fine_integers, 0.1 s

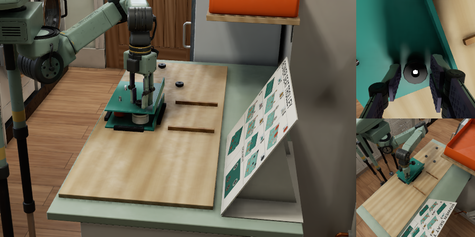R 546 -143 100, 0 0 -100, 85 -53 0, 36. Base. Camera 617 -1782 796, 2 91 -42, 100 -2 2
54629,-14253,9990,-27482,-15204,19,3633,0,0,0

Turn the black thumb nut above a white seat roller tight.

54625,-14234,9976,-26139,-17397,14,2338,-5,-3,0
